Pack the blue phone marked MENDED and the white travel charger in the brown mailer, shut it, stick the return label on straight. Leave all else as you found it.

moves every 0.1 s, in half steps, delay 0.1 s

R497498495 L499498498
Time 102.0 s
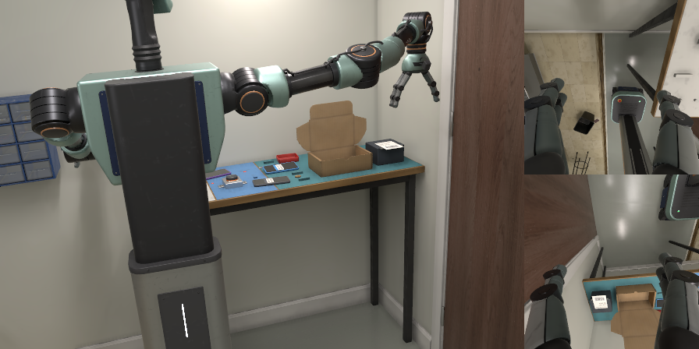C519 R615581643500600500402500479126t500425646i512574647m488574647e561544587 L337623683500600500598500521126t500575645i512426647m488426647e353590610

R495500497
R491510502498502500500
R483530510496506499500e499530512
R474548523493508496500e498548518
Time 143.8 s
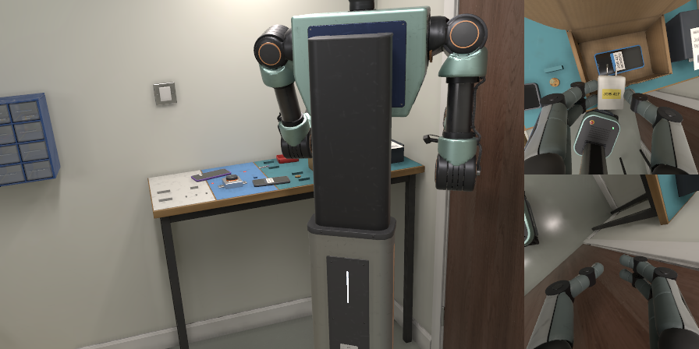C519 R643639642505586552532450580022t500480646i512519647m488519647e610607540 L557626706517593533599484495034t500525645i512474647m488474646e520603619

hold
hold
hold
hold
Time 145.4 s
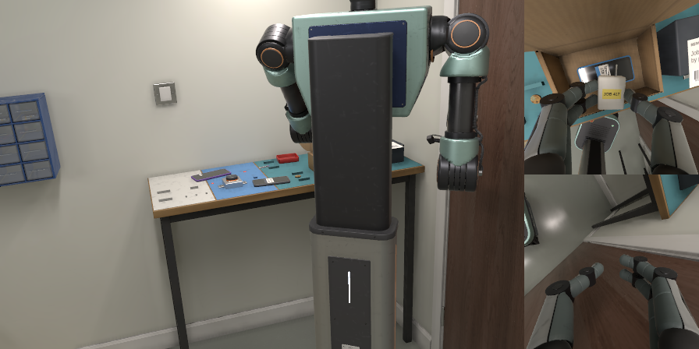C519 R642639642505586551532450580022t500480646i512519647m488519647e611607540 L564631720514596524599486496034t500525645i512475646m488474646e526595634

L499510504
L497524512
L494542517500498500500
L491554519
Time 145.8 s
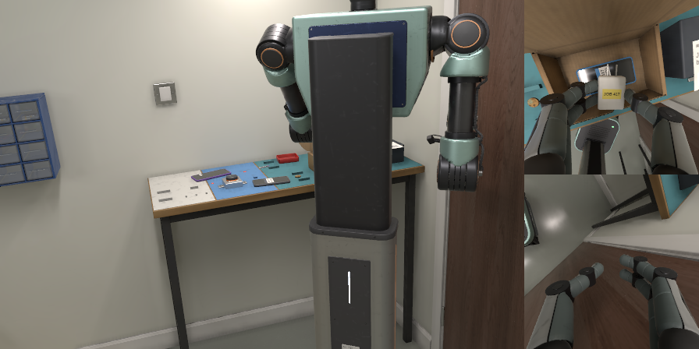C519 R642639642505586551532450580022t500480646i512519647m488519647e611607540 L564636722514596524599486496034t500525645i512475646m488474646e526595636

L493562513t500490497m500508498
L497562505t500488497i500511497m500509498
L498556500t500486496i500512497m500510497
L499542498
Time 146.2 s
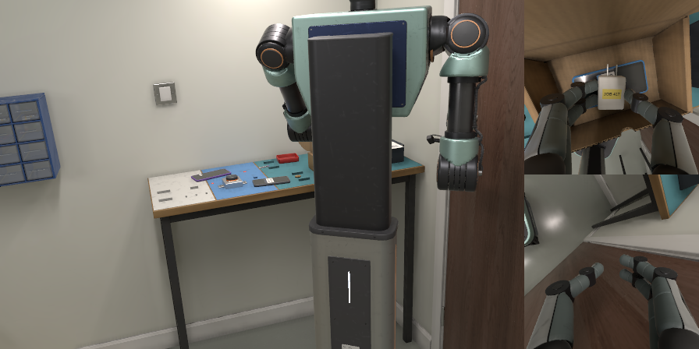C519 R642639642505586551532450580022t500480646i512519647m488519647e611607540 L563649724514596524599486497034t500525645i512475646m488474646e524595636

L499528498m500511497
L500514498t500491498i500509498m500507499
hold
L500498498
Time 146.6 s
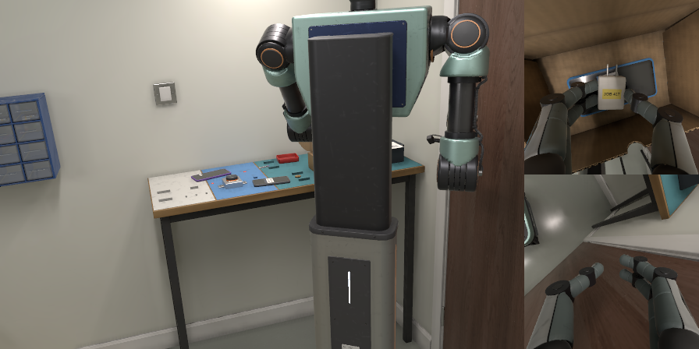C519 R642639642505586551532450580022t500480646i512519647m488519647e611607540 L563653724514596525599486497034t500525645i512475646m488474646e524595636

Lt500490497m500507498
hold
Lt500492498i500506499m500505499
Lt500498500i500502500m500502500
Lt500501500i500499500m500499500
Lt500502500i500498500m500498500
Lt500503500i500497500m500496500
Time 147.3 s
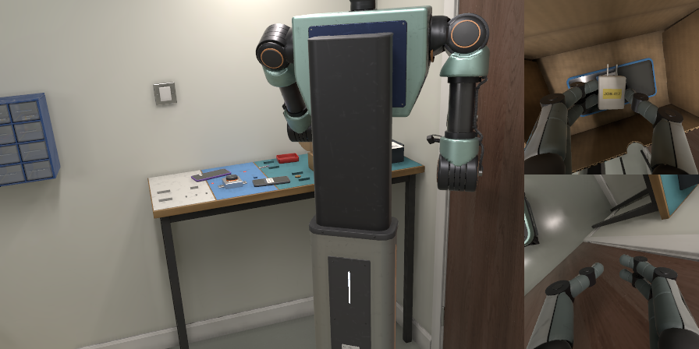C519 R642639642505586551532450580022t500480646i512519647m488519647e611607540 L563653724514596525599486497038t500528646i512473647m488473646e524595636

Lt500504500i500496500m500495500
Lt500506500i500494500m500492501
Lm500491501
Lm500491501
Lm500492501
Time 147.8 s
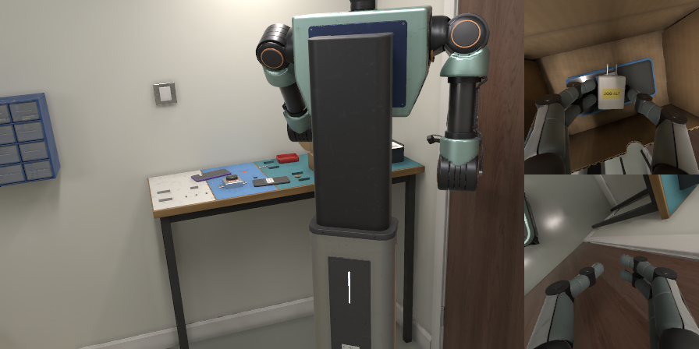C519 R642639642505586551532450580022t500480646i512519647m488519647e611607540 L563653724514596525599486497048t500533646i512468647m488468646e524595636

Lm500493501
hold
Lm500494501
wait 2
L496496499
L496488499
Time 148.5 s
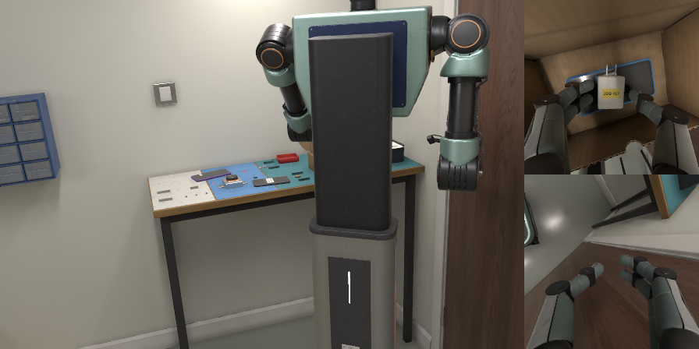C519 R642639642505586551532450580022t500480646i512519647m488519647e611607540 L563653724514596525599486497051t500534646i512467647m488465647e524595636

L499468498m500497500
L501448496m500504500
L504428491m500506500
L506418485502504500500t500495500i500505500m500504500
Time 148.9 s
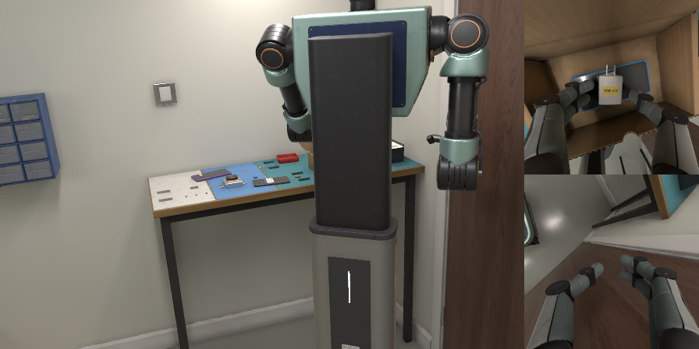C519 R642639642505586551532450580022t500480646i512519647m488519647e611607540 L563646724514596525599486497052t500534646i512467647m488462647e525595636

L511416480506512499500t500488500i500512500m500510500
L515426479508522500500t500487500i500513500m500513500
L522436487515536499500t500494500i500506500m500513500
L526446496519548498500t500495499i500505499m500507499
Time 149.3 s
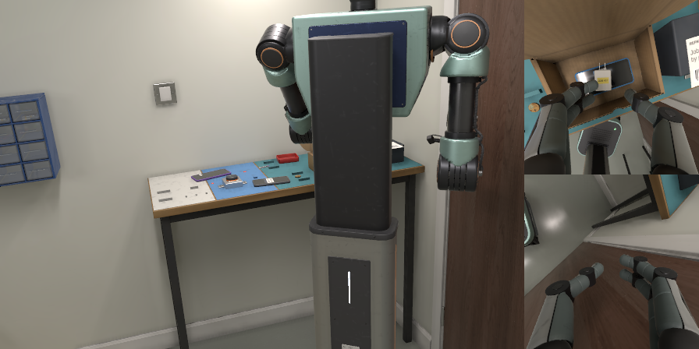C519 R642639642505586551532450580022t500480646i512519647m488519647e611607540 L565631721517595527598486488035t500525646i512476647m488470647e526596634

L529450501523554497500t500499499i500501499
L528452505523556497500t500495499i500504499m500503499
L528452505523556497500t500499500i500502500m500503500
L527452507523556497500t500497499m500503499
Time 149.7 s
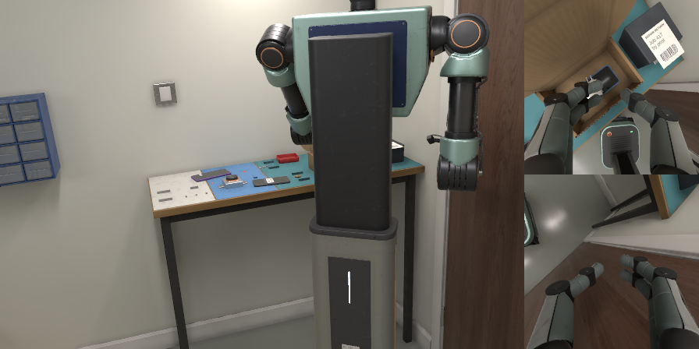C519 R642639642505586551532450580022t500480646i512519647m488519647e611607540 L572619721531589533584491446024t500520645i512480646m488478646e526596633

L527452507523556497500t500501500m500502500
L527452507525558498500
L527452507526558496500t500501501
L527452507524556495500
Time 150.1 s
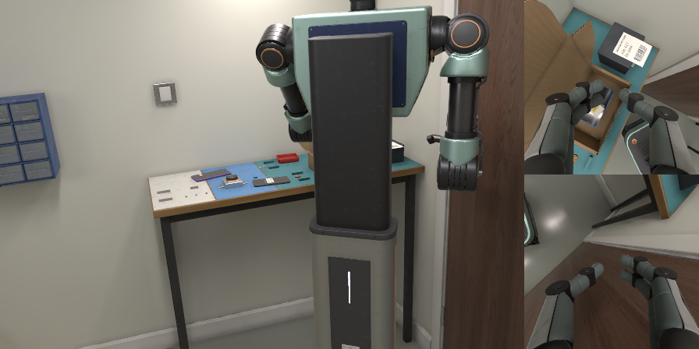C519 R642639642505586551532450580022t500480646i512519647m488519647e611607540 L579609723546583533555502417022t500520645i512481646m488481646e525594637

L527452507523558497500
L529450507525558498500
L529452507523556497500
L529452507523556497500
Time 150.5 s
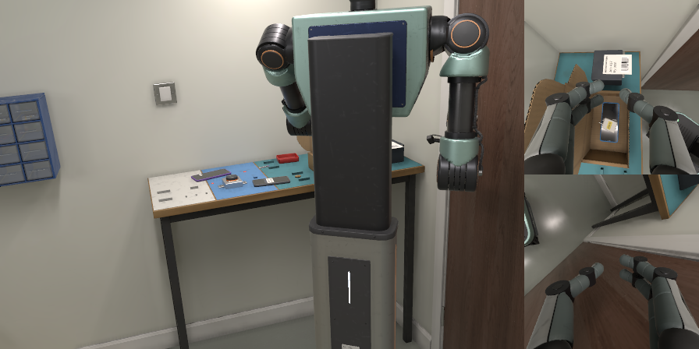C519 R642639642505586551532450580022t500480646i512519647m488519647e611607540 L585599724559577525518517403022t500520646i512481646m488481646e524589645

L525456506521552497500
L522462503519546496500
L516470502515534497500
L510480500509520498500
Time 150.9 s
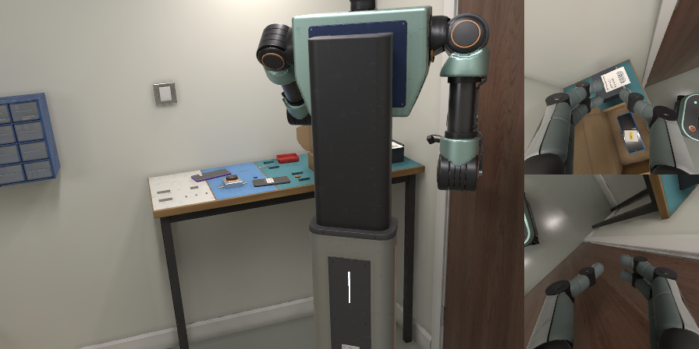C519 R642639642505586551532450580022t500480646i512519647m488519647e611607539 L591591726568573513484532407022t500520646i512481646m488481646e525582652

L504488499504510499500
hold
hold
hold
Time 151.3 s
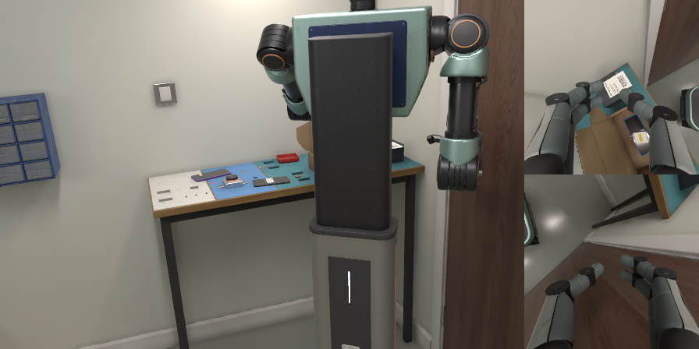C519 R642639642505586551532450580022t500480646i512519647m488519647e611607539 L592589726569572510478534409022t500520646i512481646m488481646e526581653

hold
B500500501
B502497508
B506490521
B510483536
B514477550
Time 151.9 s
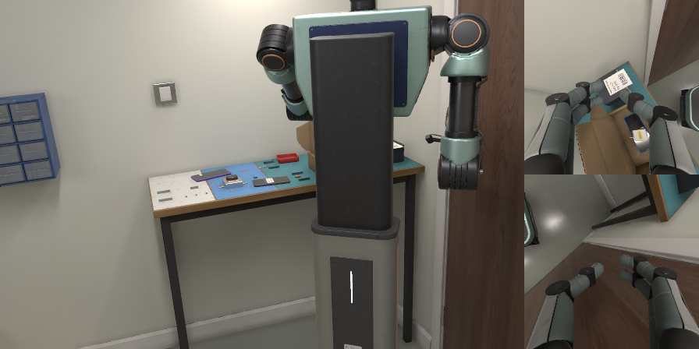C519 R641639645504586552529450582022t500480646i512519647m488519647e616607544 L587589727568572513482534408022t500520646i512481646m488481646e524581652

L506500499 B518472561
B521468570
B522466575
B522466574
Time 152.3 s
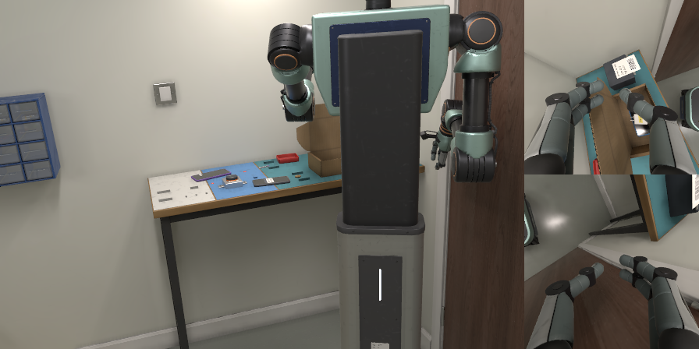C519 R638639663494586551513450585022t500480646i512519647m488519647e632607559 L570589734565572525499534406022t500520646i512481646m488481646e521581648

B521468572
B519471566
B517474558
B513480544
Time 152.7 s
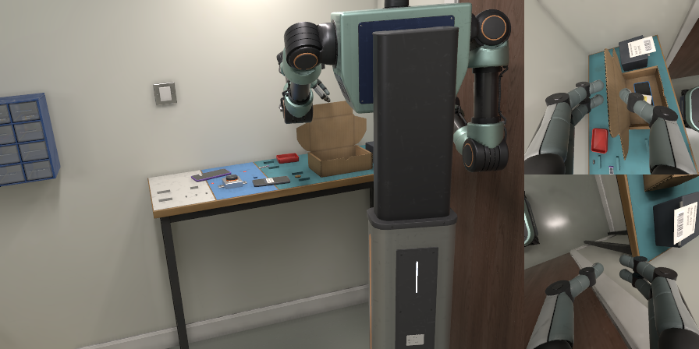C519 R630639682484586549496450586022t500480646i512519647m488519647e645607578 L549589737558572538518534408022t500520646i512481646m488481646e519581643

B508487530
B503494514
hold
hold
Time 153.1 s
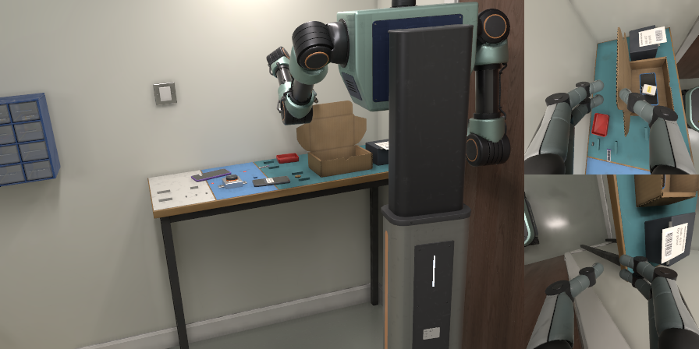C519 R627639688480586547489450586022t500480646i512519647m488519647e648607583 L542589738555572542524534409022t500520646i512481646m488481646e519581641

hold
hold
hold
hold
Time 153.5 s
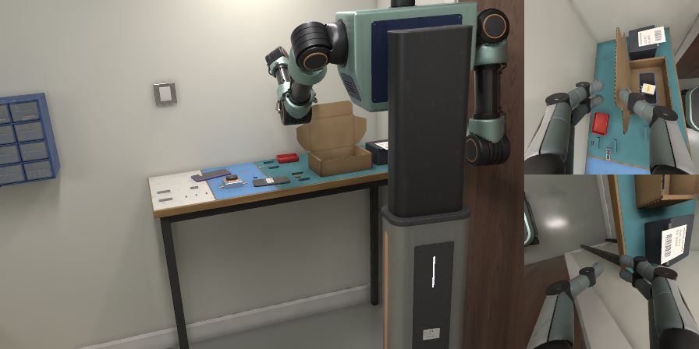C519 R626639688480586548490450586022t500480646i512519647m488519647e647607583 L541589737555572542524534409022t500520646i512481646m488481646e519581641

hold
hold
hold
hold
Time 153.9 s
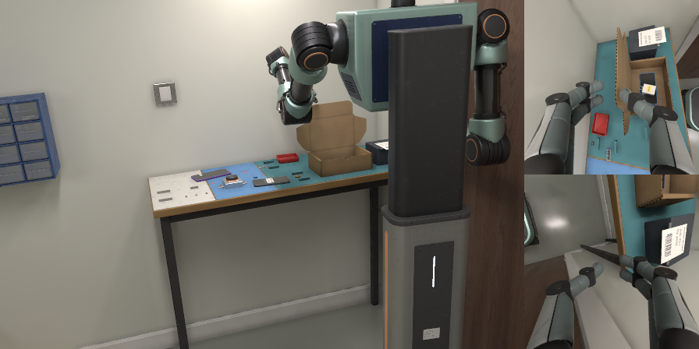C519 R626639688480586548490450586022t500480646i512519647m488519647e647607583 L541589737555572542524534409022t500520646i512481646m488481646e519581641

R497486503
R491472512499498504500
R479450526496494507500 L500498500
R470432540494492509500 L500500500
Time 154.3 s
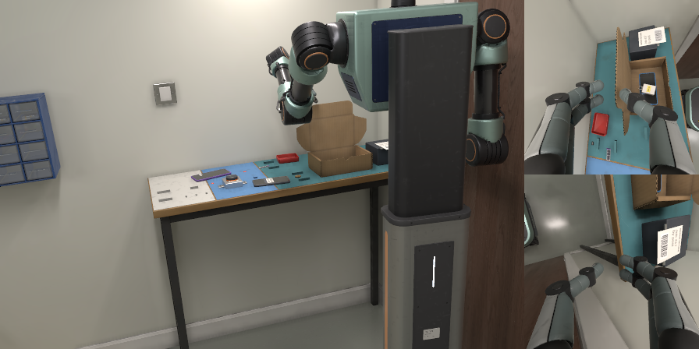C519 R625636690478586547490450586022t500480646i512519647m488519647e647608588 L542589737555572542524534409022t500520646i512481646m488481646e519581642

R455420557493490513500
R444420571490488516500
R437420582490486518500
R434422585489484520500
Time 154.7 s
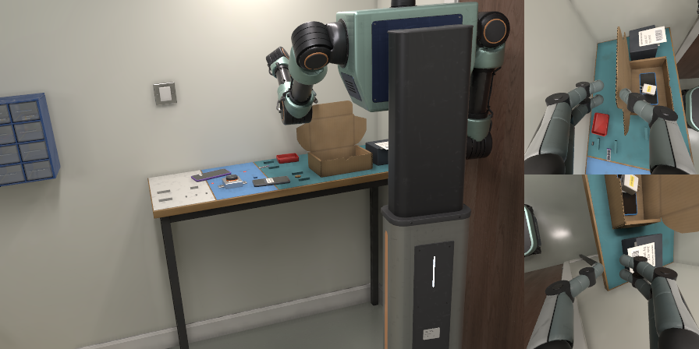C519 R615620703467586540487454588022t500480646i512519647m488519647e641606613 L542589738555572542524534409022t500520646i512481646m488481646e519581642

R435426583489484520500
R435426583489484520500
R434426585489484520500
R434426585491484520500
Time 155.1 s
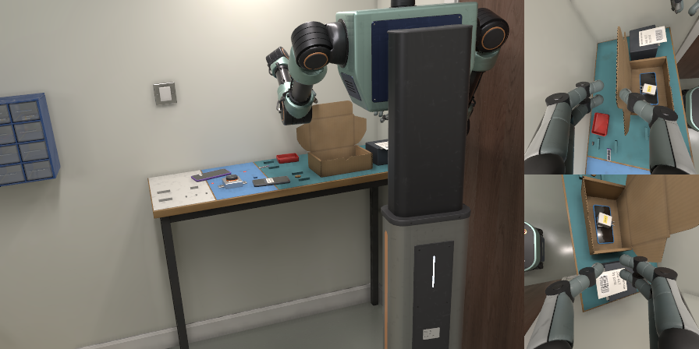C519 R601604721451583528483460590022t500480646i512519647m488519647e637595640 L542589738555572542524534409022t500520646i512481646m488481646e519581641

R434428585491486520500
R435436583491486520500
R440452578491486519500
R450474564492488515500
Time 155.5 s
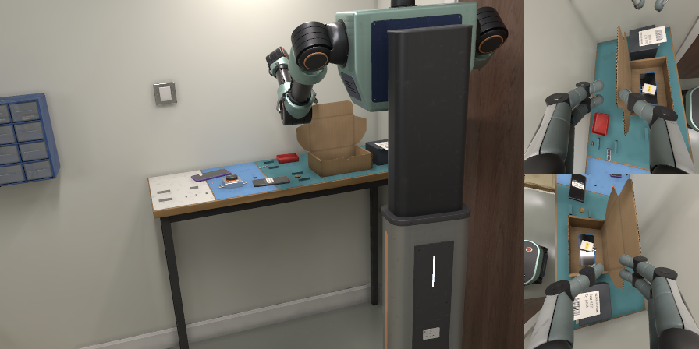C519 R586590739437576515478464591022t500480646i512519647m488519647e634576660 L541589738555572542524534409022t500520646i512481646m488481646e519581641

R465492543495494511500
R479502526498498508500
hold
R500500500502500500500
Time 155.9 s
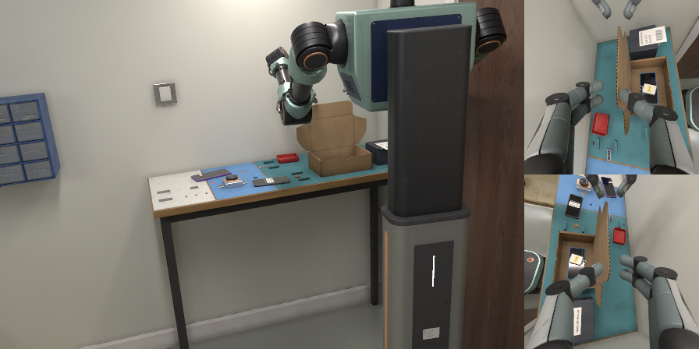C519 R579589748431572508476466591022t500480646i512519647m488519647e633566666 L541590738555572542524534409022t500520646i512481646m488481646e519581641

hold
R500500498
hold
hold
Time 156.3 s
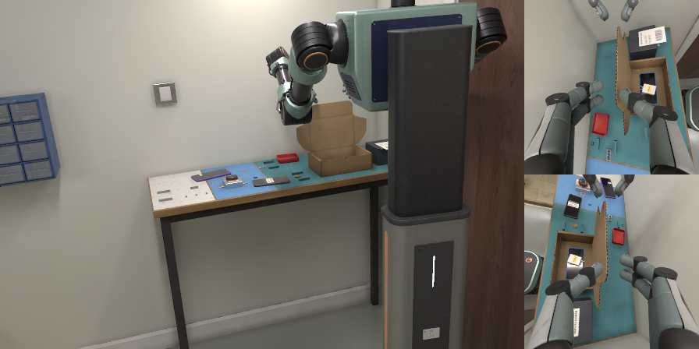C519 R579589748431572509476466591022t500480646i512519647m488519647e633566666 L541589738555572542524534409022t500520646i512481646m488481646e519581641

hold
hold
R501498494
R502496492
hold
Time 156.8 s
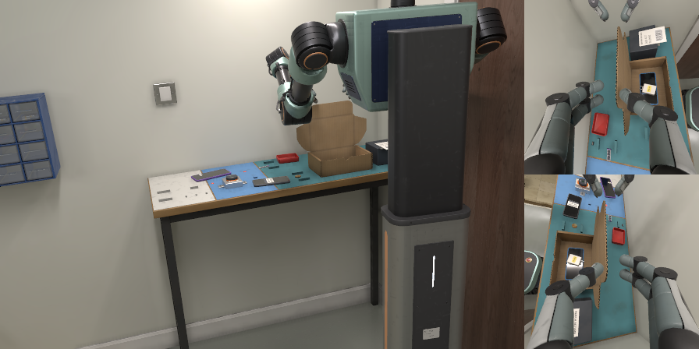C519 R579589748431572509476466591022t500480646i512519647m488519647e633566666 L541589738555572542524534409022t500520646i512481646m488481646e519581641

R501498496
hold
hold
R499504496 L501504496
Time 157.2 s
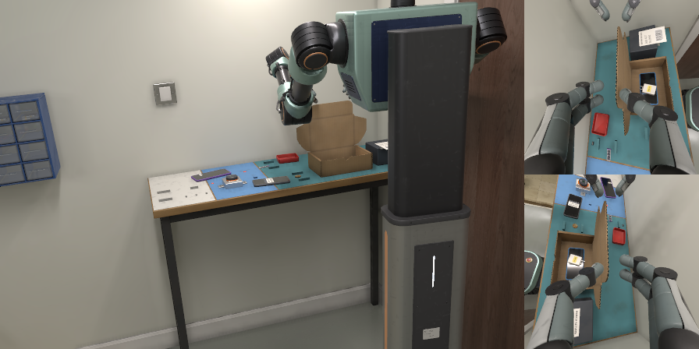C519 R580589748431572509476466591022t500480646i512519647m488519647e633567666 L541589738555572542524534409022t500520646i512481646m488481646e519581641

R499514496502498500500t500505500i500496500m500496500 L503514497502500500500t500496500i500504500m500504500
R495526495504498501500i500495500m500495500 L507526496t500495500
R495534495t500505500i500495500m500495500 L509534498504500501500t500495500i500504500m500504500
R493536494t500505500i500495500m500495500 L509536498t500495500i500504500m500504500
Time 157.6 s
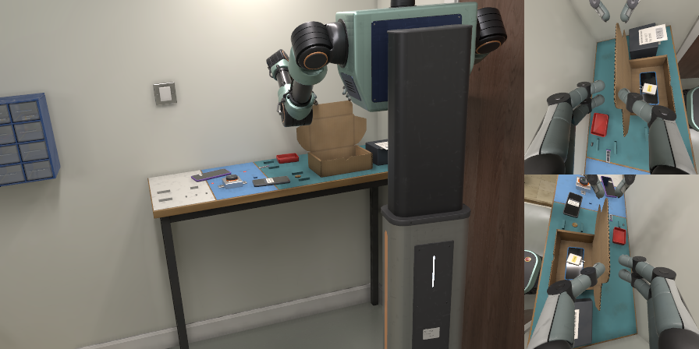C519 R579593747431572509475464590015t500484646i512516647m488516647e632569664 L542594738555572543524535410015t500516646i512484646m488484646e520583639

R495532495t500505500i500495500m500495500 L506532499t500495500i500504500m500504500
R497522495t500505500i500495500m500495500 L504522499t500495500i500504500m500504500
R499512496t500505500i500495500m500495500 L502512499t500495500i500505500m500505500
Rt500505500i500499500m500495500 L502502499t500500499i500505500m500504500
